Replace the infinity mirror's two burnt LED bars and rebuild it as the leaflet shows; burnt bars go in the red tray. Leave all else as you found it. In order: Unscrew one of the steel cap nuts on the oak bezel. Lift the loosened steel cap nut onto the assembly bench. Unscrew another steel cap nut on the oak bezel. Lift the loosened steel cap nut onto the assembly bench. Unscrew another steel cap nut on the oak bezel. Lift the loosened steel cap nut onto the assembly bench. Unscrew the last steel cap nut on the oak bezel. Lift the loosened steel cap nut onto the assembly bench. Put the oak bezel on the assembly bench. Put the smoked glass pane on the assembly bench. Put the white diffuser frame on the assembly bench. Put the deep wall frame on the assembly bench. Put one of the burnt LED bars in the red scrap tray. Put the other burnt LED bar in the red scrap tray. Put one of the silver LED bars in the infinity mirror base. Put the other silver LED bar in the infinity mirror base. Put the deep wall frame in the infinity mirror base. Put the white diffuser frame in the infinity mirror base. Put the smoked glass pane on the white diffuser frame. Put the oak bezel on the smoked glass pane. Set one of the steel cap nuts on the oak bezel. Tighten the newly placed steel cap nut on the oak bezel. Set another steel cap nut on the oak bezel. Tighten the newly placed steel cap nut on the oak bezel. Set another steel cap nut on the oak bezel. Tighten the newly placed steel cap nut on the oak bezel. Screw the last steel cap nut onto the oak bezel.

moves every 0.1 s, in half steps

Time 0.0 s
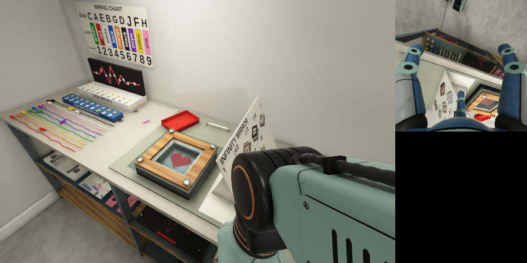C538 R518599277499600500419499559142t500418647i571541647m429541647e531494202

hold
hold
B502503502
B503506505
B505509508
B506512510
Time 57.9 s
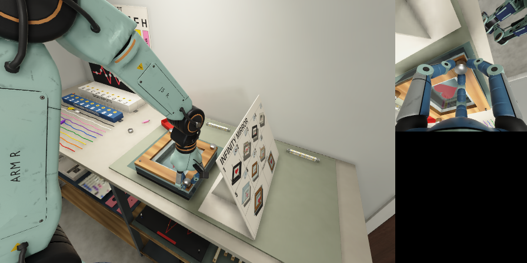C538 R493627348500600500400500502026t500478647i519510647m483511646e451500308

R500500500501610498500
R500500500501612498500
R500500500501614498500m499500500
R500500500500612500500
R500500500500612500500i499500499m499500500
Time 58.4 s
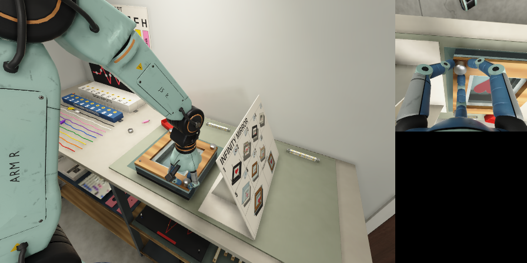C538 R493627348500600500452500588029t500477647i521511647m482511646e451500308

R500500500500612500500m499500500
R500500500501612498500
R500500500501612498500i500501500
R500500500500612500500
R500500500500610500500
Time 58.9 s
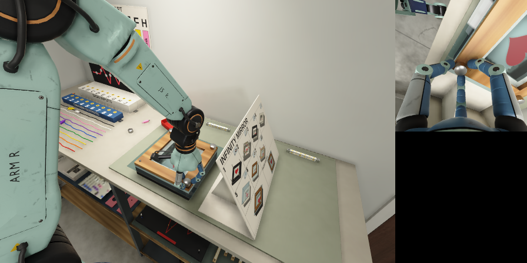C538 R492627348500600500553500585029t500477647i520511646m481511646e451500308

R500500500501612498500
R500500500501612498500
R500500500500612500500
R500500500500612500500
R500500500501614498500
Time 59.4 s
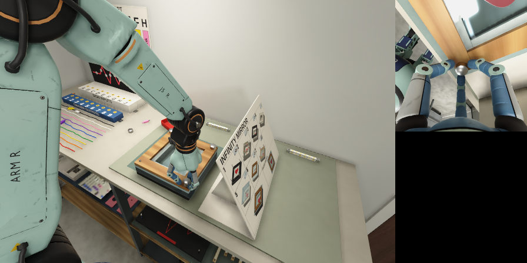C538 R493627348500600500600500496029t500477647i520512646m481511646e451500308

R500500500501612498500
R500500500501610498500
R500500500501610498500
R500500500500612500500
R500500500500612500500
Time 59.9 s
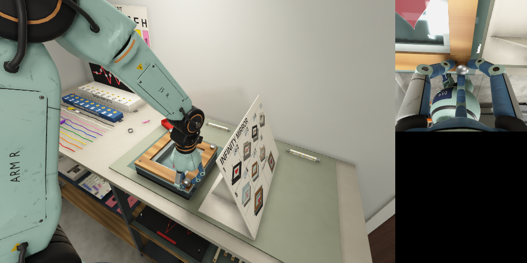C538 R493627348500600500546500411029t500477647i520512646m481511646e451500308

R500500500501612498500
R500500500501610498500
R500500500501610498500
R500500500500604500500
R500500500500566500500
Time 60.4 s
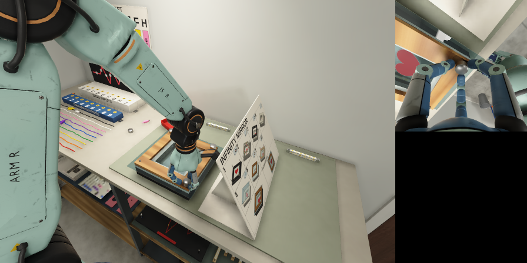C538 R493627348500600500447500415029t500477647i520512646m481511646e451500308

R500500500498522499500
hold
R500500500500500500500
hold
Rt500506499i496498500m504498500
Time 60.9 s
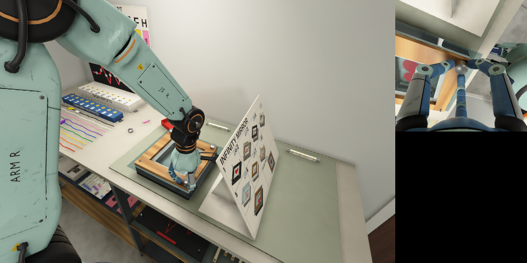C538 R493627348500600500439500421029t500477647i520512646m481511646e451500308

hold
R500500500500498500500t500505500i496497500m504498500
R500500500500496500500t500499500i501500500m504498500
R500500500500488500500t500502499i498498499m501499499
R500500500500450500500t500508496i491494495m507495496
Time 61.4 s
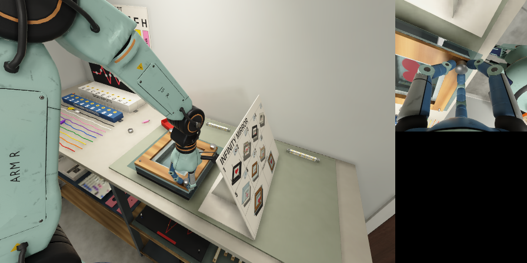C538 R493627348500600500442500418023t500480647i518511647m484509647e451500308

R500500500499410502500t500513495i485491493m513493493
R500500500499392502500t500513494i485490492m514493492
R500500500500388500500t500513494i484489491m516493492
R498498499500388500500t500514493i483488490m518492490
R500498500499390502500t500515493i482487489m518491490
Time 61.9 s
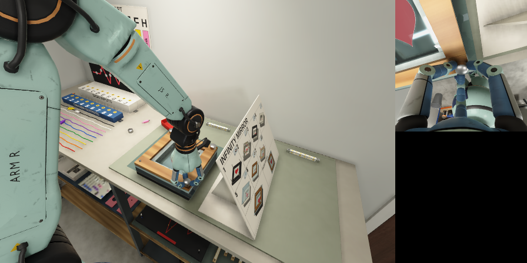C538 R493627348501600500534499406020t500483646i516511646m485509646e451500308

R500500500499388502500
R500498500501388502500t500514493m518491490
R499498502499388502500
R499500502499388502500
R499500502499388502500
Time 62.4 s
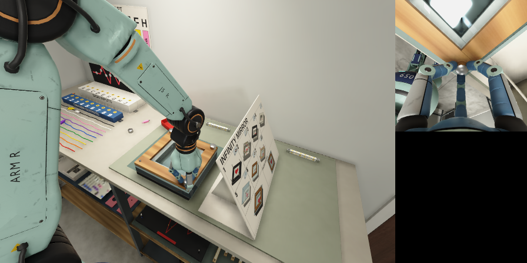C538 R493627348500600500598500483020t500483646i516511646m484509646e451500308

R499498502500388500500
R499498502500388500500
R499500502499388502500i483486489m520492489
R499500502499388502500
R498498501499388502500
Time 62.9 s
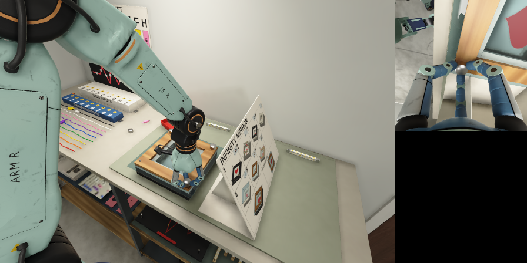C538 R493627348500600500563500577020t500483646i515510646m484508646e451500308

R498498501499388502500
R498500501499388502500
R498500501499388502500i484487490
R498498501499388502500
R496498501499388502500
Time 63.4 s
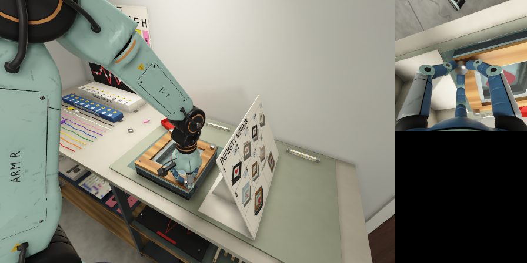C538 R493627348500600500464500593020t500482646i516510646m484508646e451500308

R496500501500388500500
R496500499500386500500
R496498499499388502500
R498498499498388501500
R498500499500388500500
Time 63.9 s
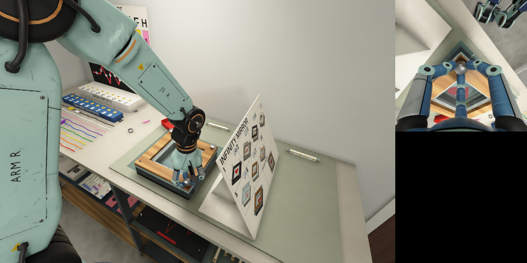C538 R493627348500600500401500515020t500482646i516509646m485508646e451500308

R498500499500388500500
R498498499499396502500
R498498499499434502500
R500500500500476500500
hold
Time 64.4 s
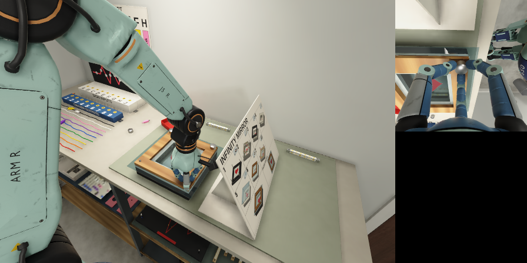C538 R493627348500600500415500447020t500482646i517509646m486508646e451500308

Rt500513494i485490492m515494492
R500500500500502500500t500508497i491493496m509497496
R501500498500504500500t500503499i497498499m503499499
R501500498500512500500t500499500i501500500m499500500
R498500499500550500500t500497500i502501500m498501500
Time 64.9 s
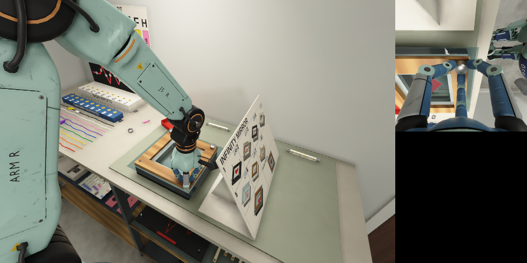C538 R493626348500600500413500450022t500481647i518509647m484509646e451500308

R500500500500590500500
R500500500501608498500i501501499
R500500500501612498500
R500500500500614500500m499500500
R500500500500614500500
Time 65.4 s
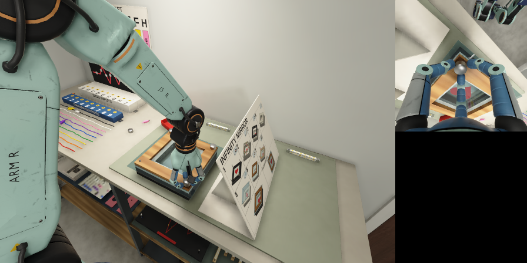C538 R493626348500600500409500543027t500478647i520510646m483510646e451500308

R500500500501612498500
R500500500501610498500
R500500500500610500500
R500500500500612500500
R500500500500614500500
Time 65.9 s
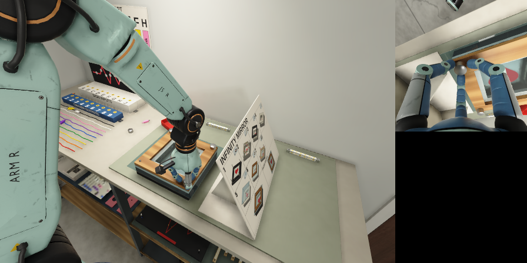C538 R493626348500600500493500600027t500478647i520510646m482510646e451500308

R500500500501610498500m501500499
R500500500501612498500
R500500500500612500500
R500500500500612500500
R500500500501610498500
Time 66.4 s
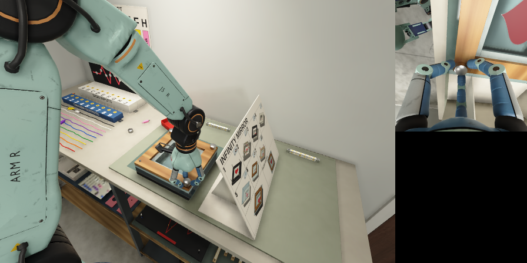C538 R493627348500600500583500556027t500478647i520510646m482511646e451500308

R498500499501612498500m501498500
R498500499501612498500
R500500500501610498500
R500500500500612500500m501498499
R500500500500612500500
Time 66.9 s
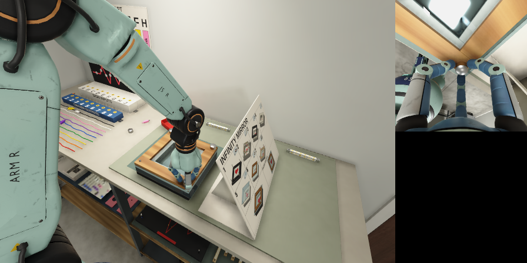C538 R493626348500600500590500456027t500478647i520510646m482510646e451500308

R500500500501612498500
R500500500501612498500
R500500500501612498500
R500500500501612498500m500501500
R500500500501612498500
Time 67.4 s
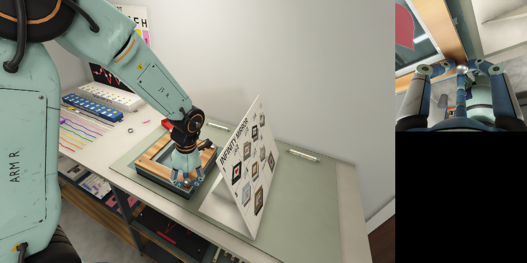C538 R493627348500600500505500400027t500478647i520510646m483509645e451500308

R500500500500610500500
R500500500500602500500m499501501
R500500500500564500500t500499500i500501501m498501501
R500500500500524500500
hold
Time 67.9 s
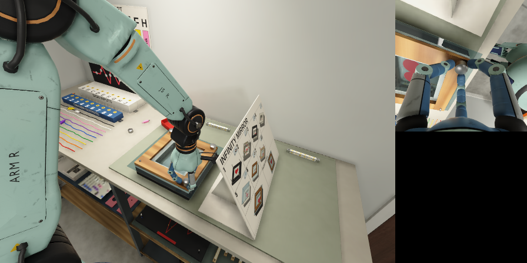C538 R493626348500600500439500421029t500477647i520511647m481511646e451500308

hold
R500500500500498500500t500505500i495497500m503498501
R500500500500496500500
R500500500500496500500t500505500i495497500m504498500
R500500500500488500500t500500499i499500499m505497499
